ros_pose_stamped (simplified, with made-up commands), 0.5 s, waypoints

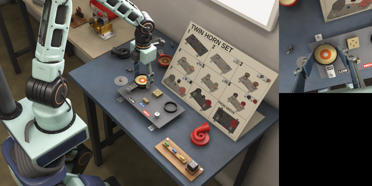R 440 -14 66, 0 0 -100, -2 -100 0, 71. Base. Camera -252 -791 1056, 46 52 -72, 76 -65 1
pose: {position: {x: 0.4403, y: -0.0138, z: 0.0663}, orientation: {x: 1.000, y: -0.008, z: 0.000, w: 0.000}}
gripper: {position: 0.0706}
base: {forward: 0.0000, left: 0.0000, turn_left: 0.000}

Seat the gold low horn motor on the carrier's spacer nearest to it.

pose: {position: {x: 0.4404, y: -0.0137, z: 0.0646}, orientation: {x: 1.000, y: -0.008, z: 0.000, w: 0.000}}
gripper: {position: 0.0577}
